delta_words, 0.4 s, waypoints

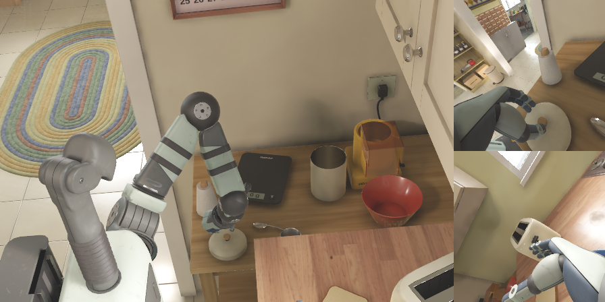R 77 979 649, 35 -12 93, 87 42 -27, 81, tips 13 -10 103, 18 89 104, 3 90 105, -11 90 102. L -140 1255 1137, 27 92 27, 91 -15 -38, 32, tips 12 -17 105, 20 -62 105, 5 -61 105, -8 -34 55. Camera 1337, -7 65 76, 99 10 0

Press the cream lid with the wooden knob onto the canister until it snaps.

R right 0 L right 3 down 37 away 1 tipaway 0 close 1t500499500i500501500m500500500r500500500
